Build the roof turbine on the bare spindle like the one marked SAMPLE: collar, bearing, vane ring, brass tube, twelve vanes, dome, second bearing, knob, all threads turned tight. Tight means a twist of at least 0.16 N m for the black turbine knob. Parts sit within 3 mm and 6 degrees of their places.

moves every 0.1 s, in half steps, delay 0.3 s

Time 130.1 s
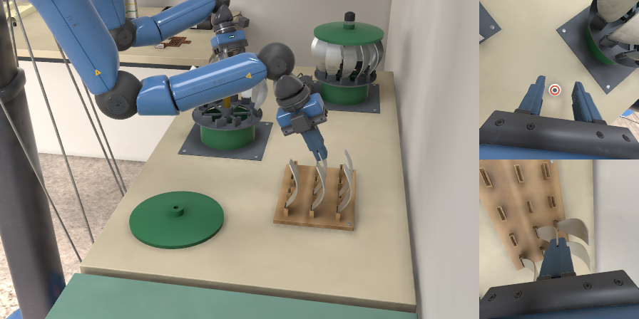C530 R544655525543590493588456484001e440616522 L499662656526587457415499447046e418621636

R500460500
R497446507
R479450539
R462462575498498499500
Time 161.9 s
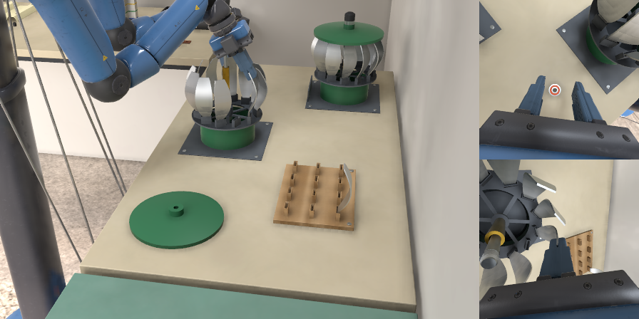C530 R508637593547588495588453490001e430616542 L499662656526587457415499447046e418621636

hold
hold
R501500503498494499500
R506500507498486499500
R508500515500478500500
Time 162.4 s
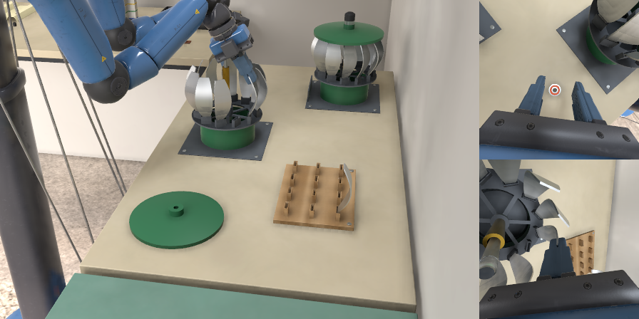C530 R508639593547588495588453490001e430617542 L499662656526587457415499447046e418621636

R512498521500468500500
R513498524501464498500
R512500526503462499500
R508500526500462500500
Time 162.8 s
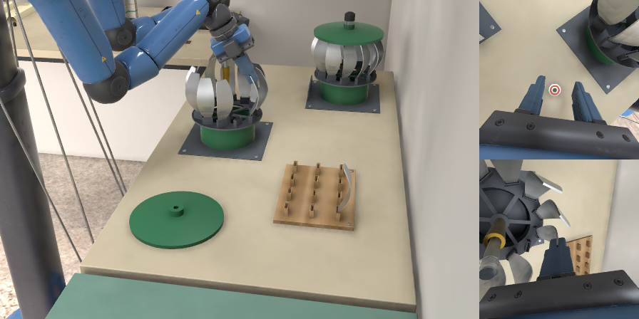C530 R509639595547588499588453500001e430617541 L499662656526587457415499447046e418621636

R506498525500466500500
R505498518500474500500
R503498512500482500512
hold
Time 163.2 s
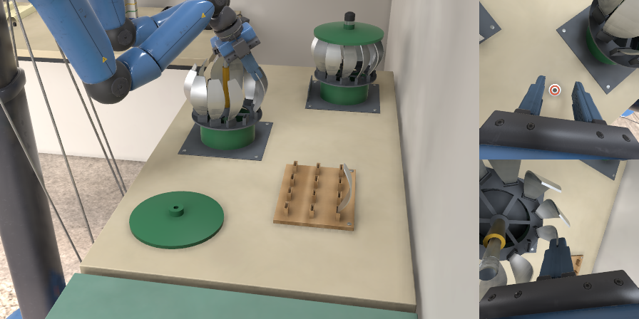C530 R511639600546588513584452525001e431616541 L499662656526587457415499447046e418621636

hold
hold
hold
hold
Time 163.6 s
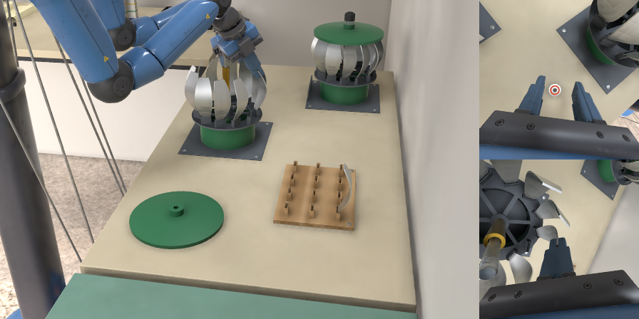C530 R512639603543588519580453536001e432616541 L499662656526587457415499447046e418621636

hold
R496494498
R493484497
R485470495
R482462487
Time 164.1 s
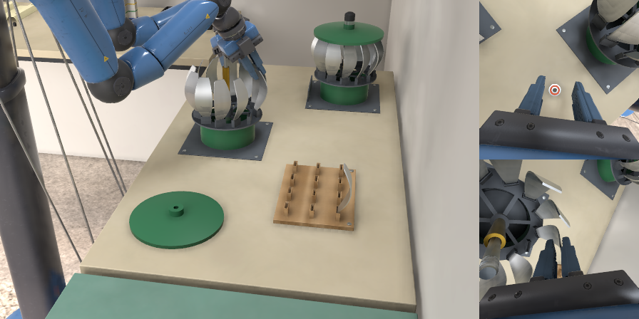C530 R512639603543588519580452536013e432616541 L499662656526587457415499447046e418621636

R501472456500506500500
R523488423499512502500
R538504405500516504500
R545512400500518504500
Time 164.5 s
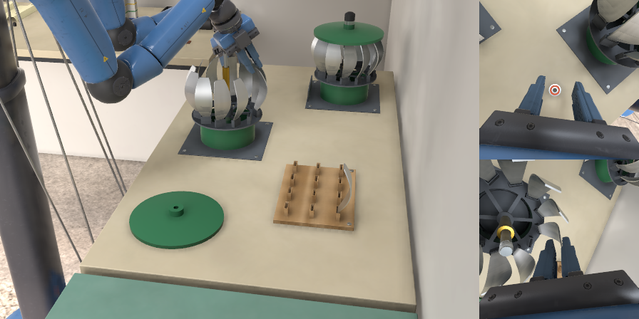C530 R510634602543588519580452536013e431616541 L499662656526587457415499447046e418621636

R548514399499520502500
R548514399499520502500
R545514400499518502500
R545512400499518502500
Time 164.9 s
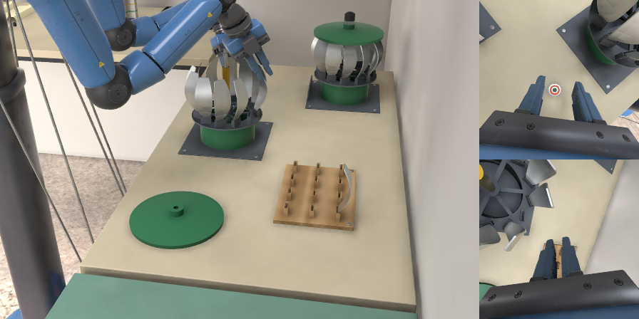C530 R517633582543589515585454527013e433617535 L499662656526587457415499447046e418621636

R547514401499518502500
R548514399498520499500
R548512399498520499500
R547512401500518500500
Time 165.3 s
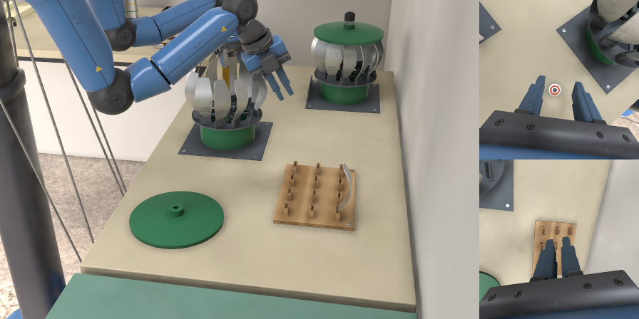C530 R528636560543590508589456515013e435617529 L499662656526586457415499447046e418621636

R547512401500518500500
R545512400498520499500
R546514398498520499500
R545514404498518499500
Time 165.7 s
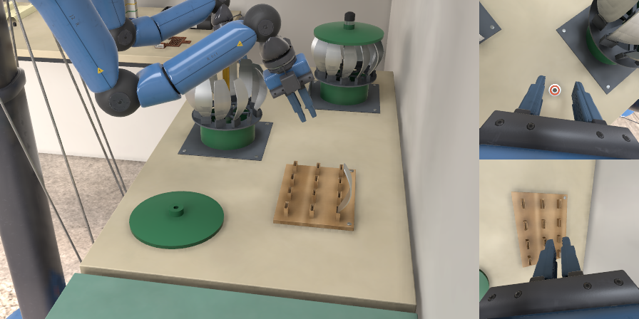C530 R539639538544590502590456502013e440616524 L499662656526587457415499447046e418621636

R538518420498514499500
R526522441500512500500
R513520468
R504514491
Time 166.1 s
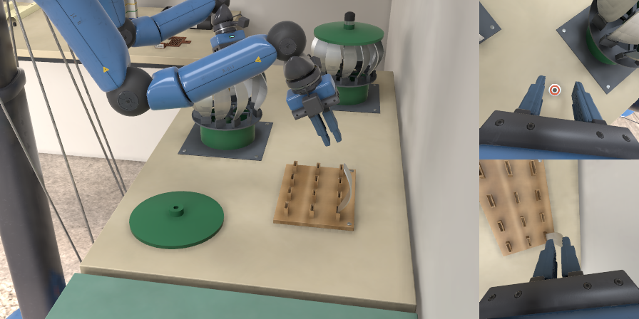C530 R549642519543590496589456490013e448613519 L499662656526587457415499447046e418621636

R500506500
hold
hold
hold
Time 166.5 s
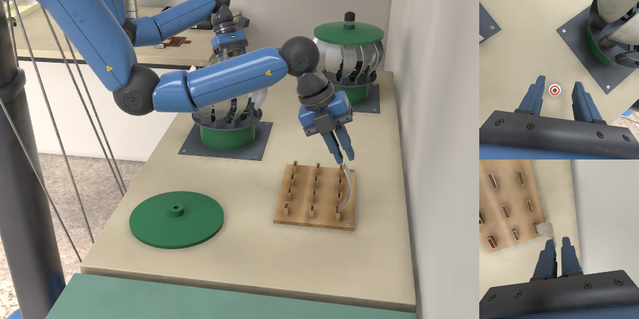C530 R554647508543590493589457484013e451611516 L499662656526587457415499447046e418621636

R498508499
R498516499
R503526499
R505534498498502499500
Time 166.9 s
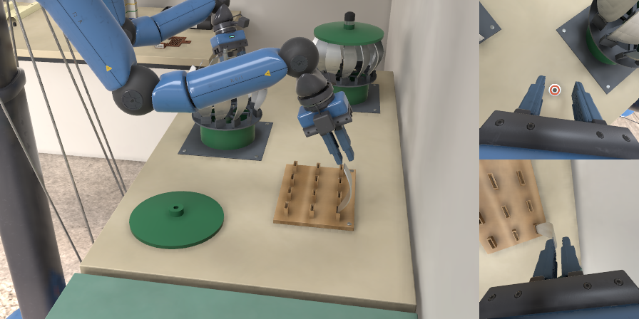C530 R554647508543590493589456484013e451612516 L499662656526587457415499447046e418621636

R507528499
R507518499
hold
hold
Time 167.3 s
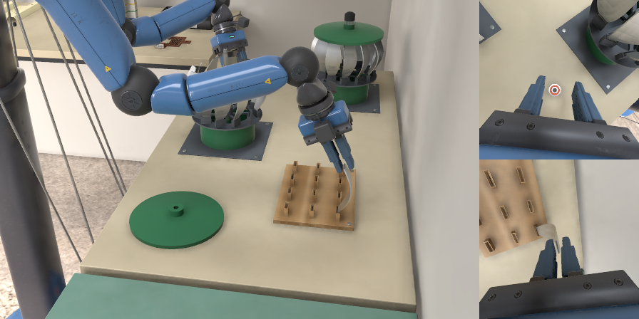C530 R554652508543590493589456484013e450612516 L499662656526587457415499447046e418621636

R500498500501500498487
hold
hold
hold
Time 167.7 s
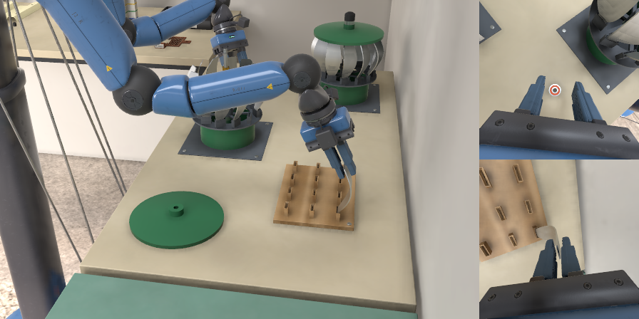C530 R556655508543590492588456484013e451612516 L499662656526587457415499447046e418621636

hold
hold
R500498500500500500500
R500492500
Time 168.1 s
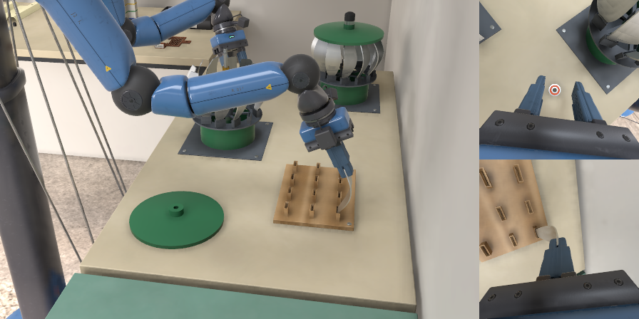C530 R555655508544590492588456484002e450612516 L499662656526587457415499447046e418621636

R500482500
R503466499
R500452504
R485452533500498500500
R467462566
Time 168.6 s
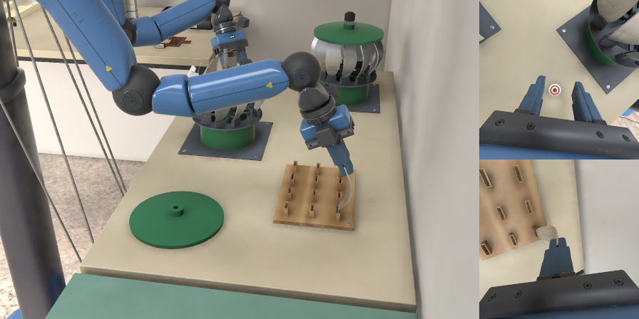C530 R555653508544590492588456484001e451612516 L499662656526587457415499447046e418621636

R456472588498498499500
R453478595499498497500
R453480599501496498500
R454482598
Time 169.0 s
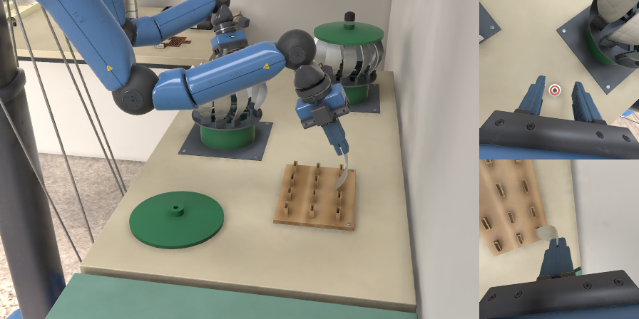C530 R552644515544590493588456485001e449612519 L499662656526587457415499447046e418621636

R452484597500498500500
R452484597501498498500
R452482597501496498500
R453482599
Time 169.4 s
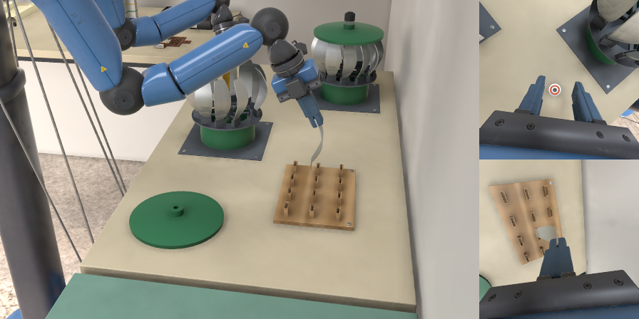C530 R541639536545589493588454487001e442616525 L499662656526587457415499447046e418621636

R453482599500498500500
R452482597500496500500
R452482597
R453484595501498498500
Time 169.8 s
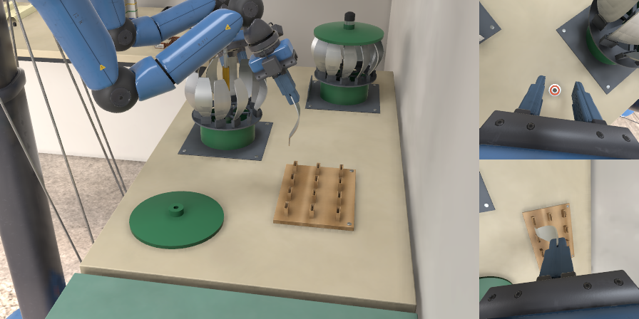C530 R531636555546588494588453488001e437617531 L499662656526587457415499447046e418621636

R454492582501498498500
R456498565
R459504549
R467506537
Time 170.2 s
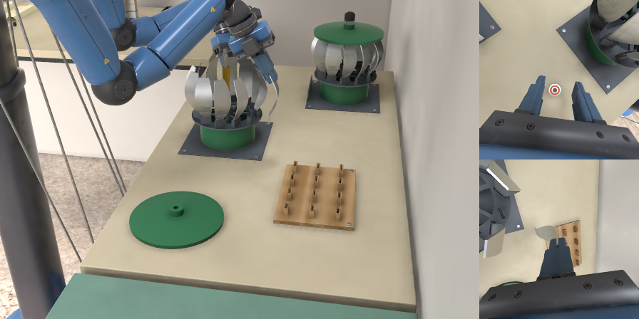C530 R519631579547588495587452490001e434616539 L499662656526587457415499447046e418621636

R477506525
R486504516
hold
R497500501
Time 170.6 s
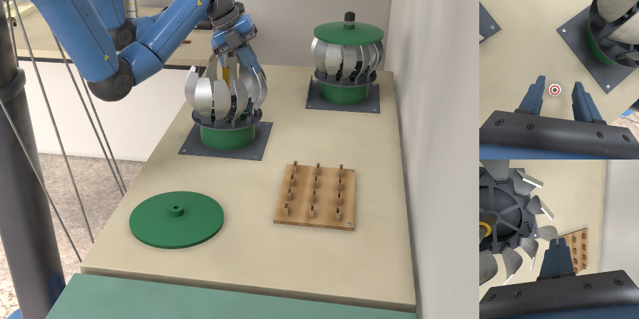C530 R510632591548588495587452491001e432616542 L499662656526587457415499447046e418621636

hold
hold
R500502500
R500506500
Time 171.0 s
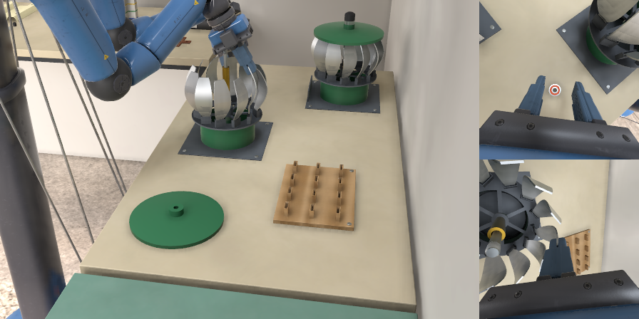C530 R508632593547588495587452491001e431616543 L499662656526587457415499447046e418621636

R500508500
R500508500
R500516500
R500524500
R500522500
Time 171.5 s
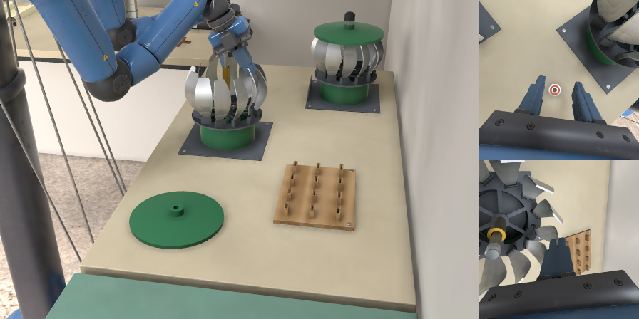C530 R508634593547588495587452491001e431616543 L499662656526587457415499447046e418621636

R500514500
hold
hold
hold
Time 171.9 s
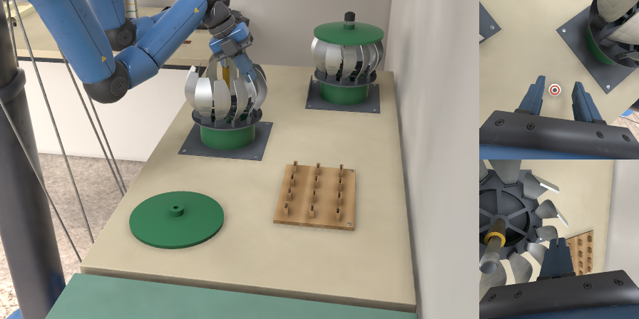C530 R508638593547588495587452490001e430617542 L499662656526587457415499447046e418621636

R500500500500500500512
hold
hold
hold
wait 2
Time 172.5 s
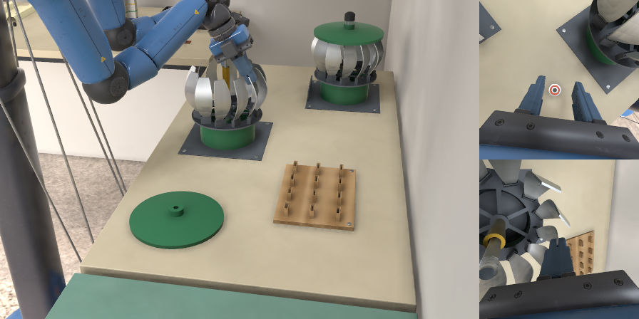C530 R508639593547588495587452491001e429617541 L499662656526587457415499447046e418621636

R497496501
R493490501
R488478501
R481464502
R482466483502500501533
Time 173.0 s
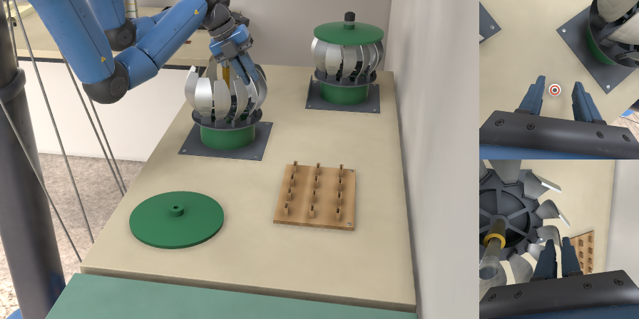C530 R508639593547588495587452491013e429617541 L499662656526587457415499447046e418621636

R489480444507500503500
R497498412511502505500
R503508400513502506500
R506516394513502506500
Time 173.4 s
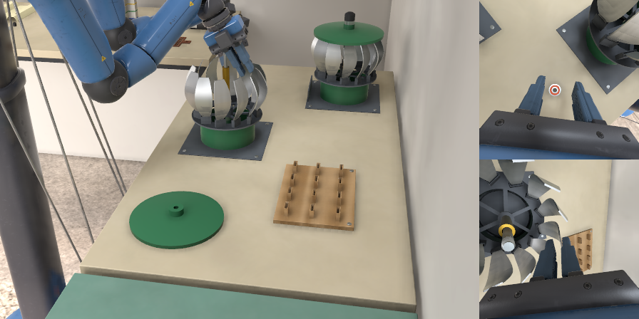C530 R505633593548588496587452491013e429617541 L499662656526587457415499447046e418621636

R508522393511502505500
R508526395511502505500
R508528400513502506500
R508530400513502506500
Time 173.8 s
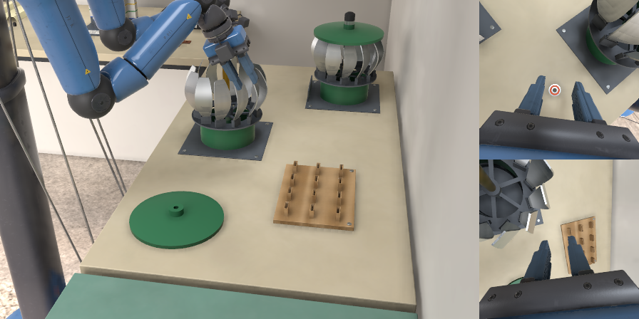C530 R505634571543590504589458485037e423620529 L499662656526587457415499447046e418621636

R506534399513502506500
R506536399514504507500
R506536399514504507500
R508536400513502506500
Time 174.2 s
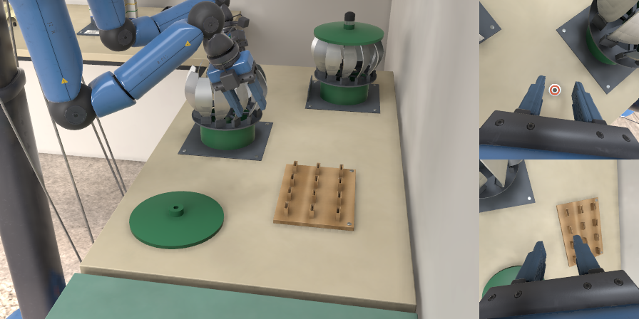C530 R508640548539591512591464480046e416622521 L499662656526586457415499447046e418621636

R508538400510502507500
R508538400510502507500
R507536401512502508500
R506534408510502507500
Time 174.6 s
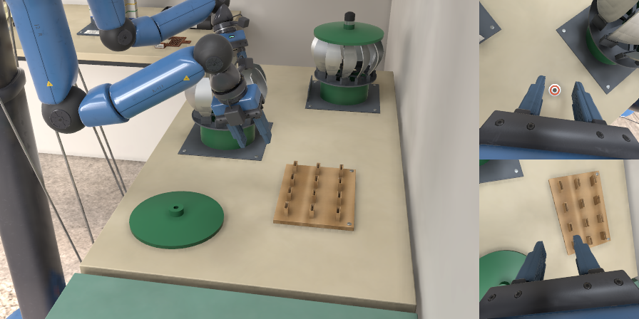C530 R509648526534591522592471475046e414622518 L499662656526587457415500447046e418621636

R505530420508502506500
R503522442506502505500
R503512461503502504500
R500506480
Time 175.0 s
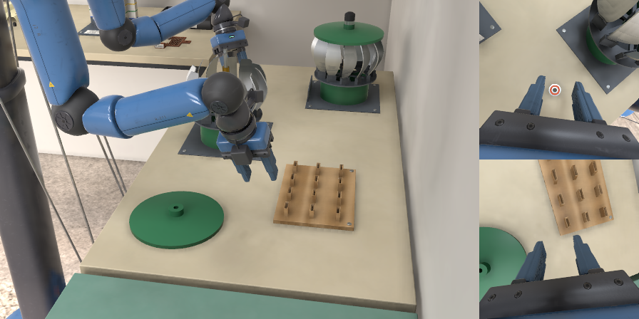C530 R512656504530591530594479472046e421621513 L499662656526587457415499447046e418621636

hold
R498500499500500500500
hold
hold
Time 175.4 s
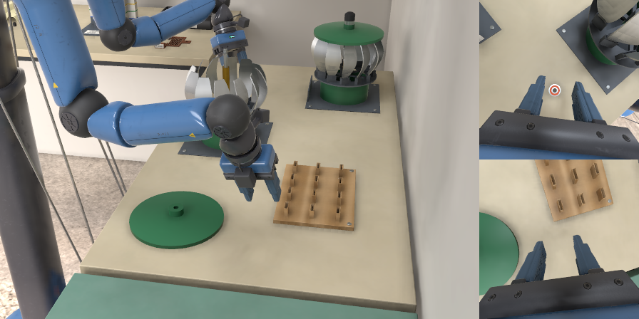C530 R512660495527591533594483470046e425620510 L499662656526587457415499447046e418621636

B498501500
B495505500
R500498500 B492511500
B488517500
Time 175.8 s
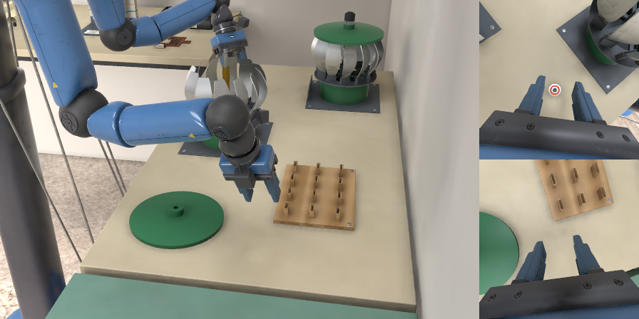C530 R512660494527591533594483470046e425620510 L499662656526587457415499447046e418621636

B484522501
B480527501
B477531500
B474534500
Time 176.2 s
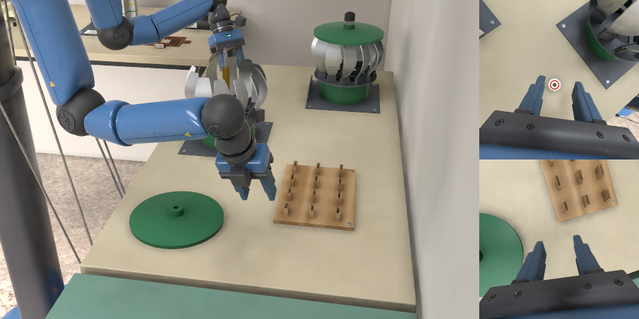C530 R509660498527590533594483470046e422620514 L496662659526587458415499447046e414621640

B472536501
B471538501
B471540501
B470541500
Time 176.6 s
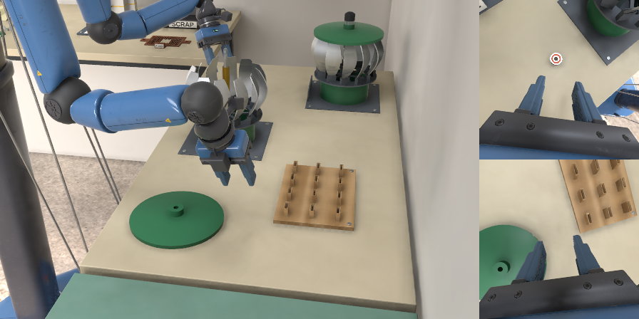C530 R499660512527591533594483470046e412620527 L485662673526587457415499447046e404621653

B470540500
B471539501
B473537501
B475534501
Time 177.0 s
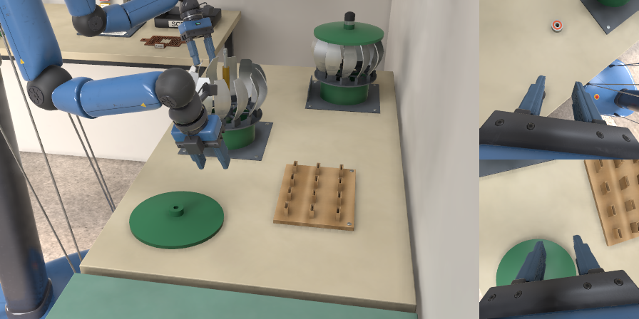C530 R485660529527591533594483470046e398620544 L471662690526587457415500447046e390621670

B477530500
B480526500
B483522500
B487517501
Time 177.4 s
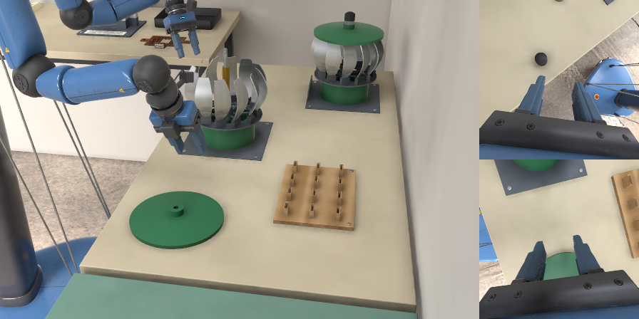C530 R472660546527591533594482471046e385620560 L457662707527586457415500447046e377621686

B491512501
B496506500
hold
hold
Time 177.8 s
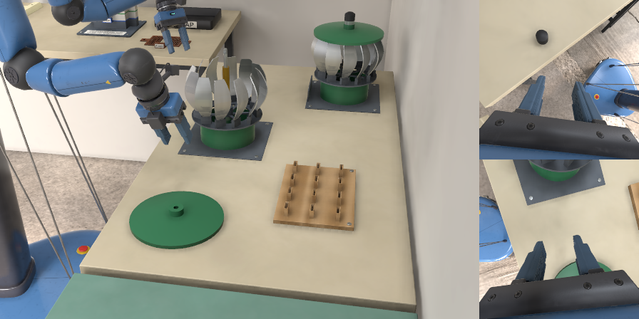C530 R464660555527591533594482471046e377620570 L449662717527586457415500447046e368621696

hold
hold
hold
hold
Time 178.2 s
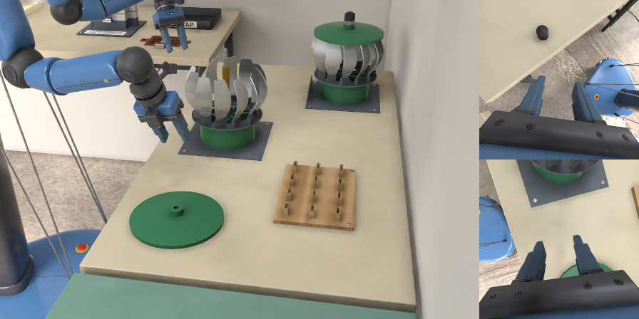C530 R463660557527591533594483471046e376620571 L448662718526586457415499447046e367621697

hold
R500500500
hold
hold
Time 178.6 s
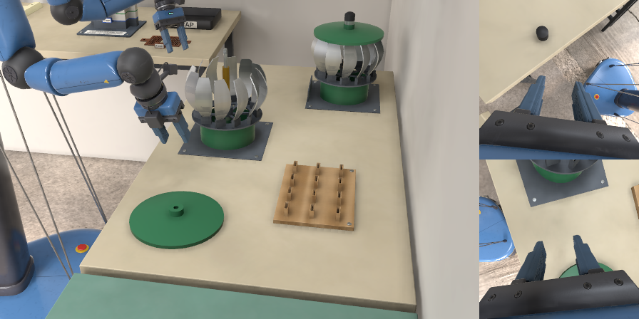C530 R463660557527591533594483471046e376620571 L448662718526587457415499447046e367621697

R500502487502500501500
R501504470504500502500
R504508444506502505500
R507512419508504506500
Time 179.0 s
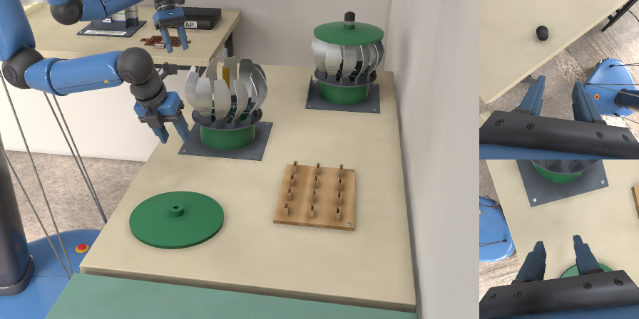C530 R463660557527591533594483471046e376620571 L448662718526587457415499447046e367621697

R507516401510502507500
R508518395512502508500
R508516393511504510500
R507516397511504510500
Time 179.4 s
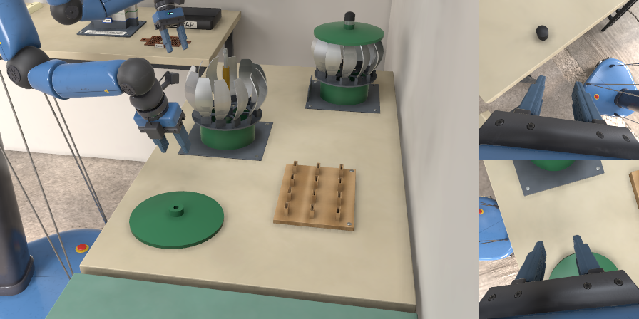C530 R464662545525590537594487469046e382618565 L448662718526586457415499447046e367621697

R506524412509502509500
R504532431506502507500
R500528462
R499520488
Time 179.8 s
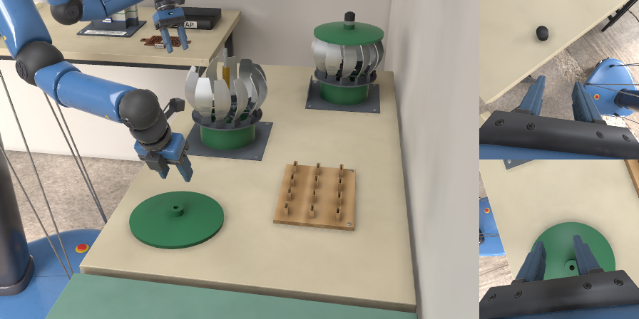C530 R466666522519587545594496466046e395608548 L448662718526587457415499447046e367621697

R498512499
hold
R499500502500500500500
hold
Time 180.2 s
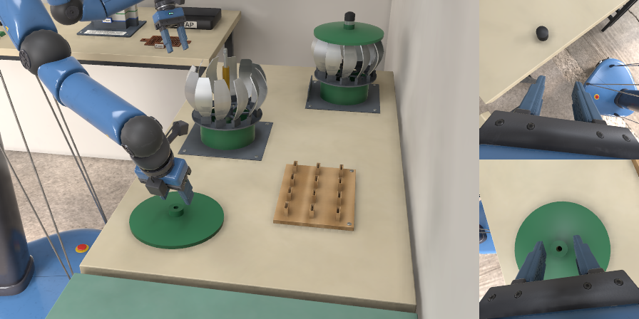C530 R467671512517587547594501465046e401600538 L448662718526587457415499447046e367621697

hold
hold
hold
hold
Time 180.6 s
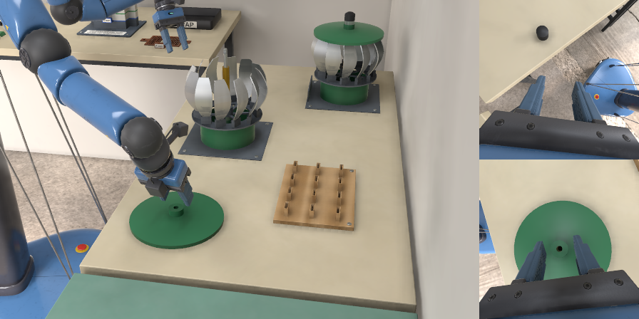C530 R467672512517587547594500465046e402599538 L448662718526587457415499447046e367621697

R502500501
R502500501
hold
hold
R497512505
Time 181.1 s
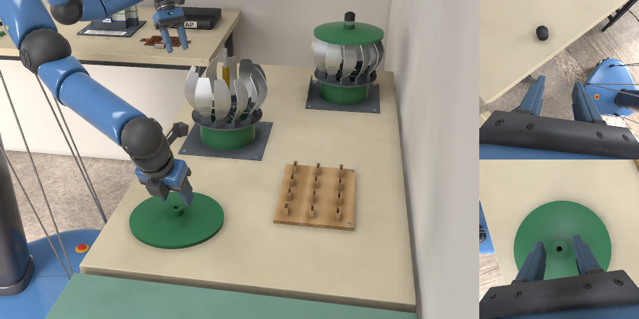C530 R467672512517587547594500465046e402599538 L448662718526587457415499447046e367621697

R496526509
R497532507
R499528502
R498516499
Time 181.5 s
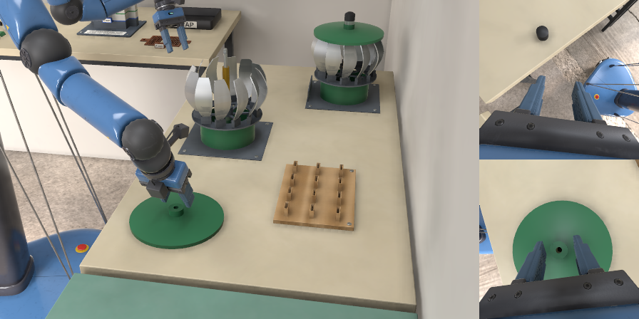C530 R467674513517587547594500465046e402599538 L448662718526587457415499447046e367621697

R498504499
R500500500
R500500500500500500460
R500498500500500500460
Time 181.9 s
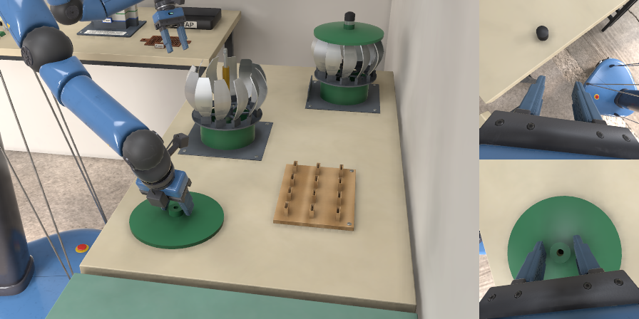C530 R467679513517587547594500465046e403598537 L448662718526587457415499447046e367621697

R500498500500500500460
hold
R500500500500500500468
hold
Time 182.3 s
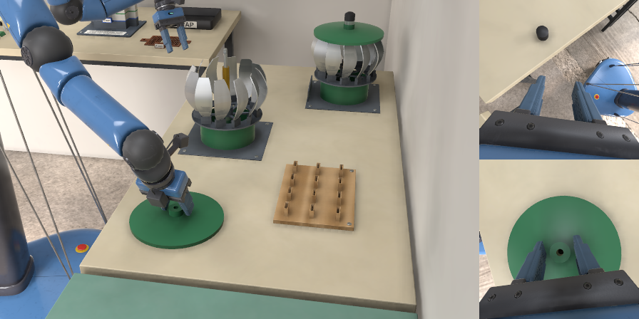C530 R467679514517587547594500465039e403598537 L448662718526587457415499447046e367621697

R500498500
R500490500
R501476503
R507452514499502497500
R510432531500506496500
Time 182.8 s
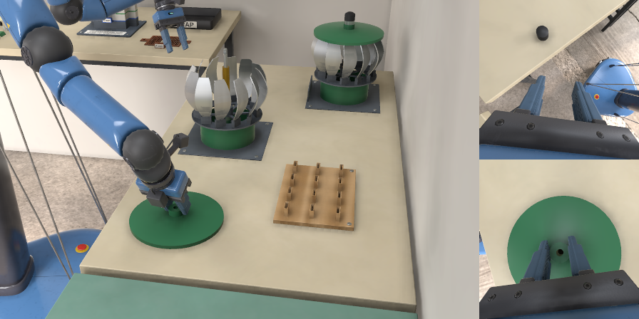C530 R467679514517587547594501465031e403598537 L448662718526587457415499447046e367621697

R516418550499510493500
R520414565499512493500
R522412570500514491500
R525414569500514491500
